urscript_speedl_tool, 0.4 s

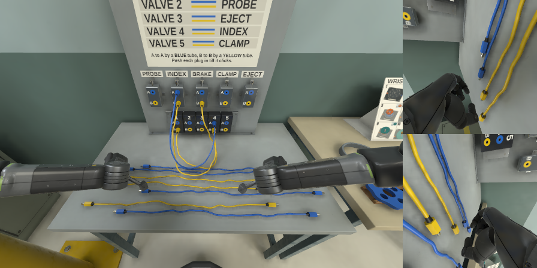R 320 516 331, 72 69 0, 0 0 100, 13, tips 17 27 107, 17 67 108, 6 44 74, -10 40 66, -22 39 60. L -374 517 350, -72 69 3, -5 0 -100, 13, tips 17 -27 107, 17 -67 108, 6 -43 74, -10 -40 66, -21 -39 59. Base. Head 0 38. Camera 562, 0 66 75, 100 0 0

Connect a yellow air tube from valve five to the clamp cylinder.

speedl(in_tool([0.001, 0.002, 0.004, 0.00, 0.00, 0.00]), a=5) # right
rq_move(220) # right
set_thumb([0.000, 0.000, 0.000]) # right
set_index([0.000, 0.000, 0.000]) # right
set_middle([0.000, 0.000, 0.000]) # right
set_ring([0.000, 0.000, 0.000]) # right
set_little([0.000, 0.000, 0.000]) # right
speedl(in_tool([0.002, -0.005, 0.000, 0.00, 0.00, 0.00]), a=5) # left
rq_move(220) # left
set_thumb([0.000, 0.000, 0.000]) # left
set_index([0.000, 0.000, 0.000]) # left
set_middle([0.000, 0.000, 0.000]) # left
set_ring([0.000, 0.000, 0.000]) # left
set_little([0.000, 0.000, 0.000]) # left
set_base([0.000, 0.000, 0.000])
set_head([0.00, 0.00])
